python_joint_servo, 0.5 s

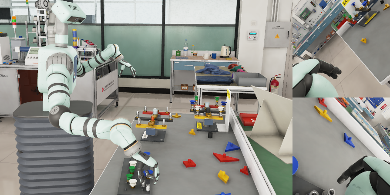R joints 6 56 24 63 73 -65 7, 395 -703 847, 0 0 -100, 90 -43 0, 20, tips 12 16 105, 12 61 106, 6 36 62. L joints 5 63 24 122 101 -105 45, 400 411 1038, 0 0 -100, -98 17 0, 81, tips 13 10 103, 18 -89 104, 3 -90 105. Torso joints 275. Base. Camera 252 -1683 1382, 13 96 -23, 99 -13 1
right.servo_j([0.100, 0.975, 0.414, 1.093, 1.278, -1.136, 0.127])
right.gripper.move(0.020)
right.move_thumb(0.012, 0.016, 0.105)
right.move_index(0.012, 0.061, 0.106)
right.move_middle(0.006, 0.036, 0.062)
left.servo_j([0.085, 1.105, 0.422, 2.136, 1.771, -1.828, 0.781])
left.gripper.move(0.081)
left.move_thumb(0.013, 0.010, 0.103)
left.move_index(0.018, -0.089, 0.104)
left.move_middle(0.003, -0.090, 0.105)
torso.move(0.275)
base.move(0.000, 0.000, 0.000)

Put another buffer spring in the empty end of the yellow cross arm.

right.servo_j([0.114, 0.951, 0.401, 1.051, 1.260, -1.090, 0.081])
right.gripper.move(0.005)
right.move_thumb(0.012, 0.025, 0.105)
right.move_index(0.014, 0.047, 0.106)
right.move_middle(0.006, 0.037, 0.061)
